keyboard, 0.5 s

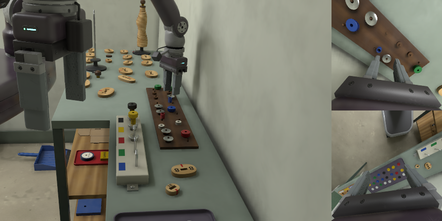R -136 178 423, 0 100 0, 20 0 98, 94. L 42 398 1136, -1 100 0, -61 0 79, 40. Base. Camera 442, 2 39 92, 100 -5 0

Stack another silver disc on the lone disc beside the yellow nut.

L> f16 s1
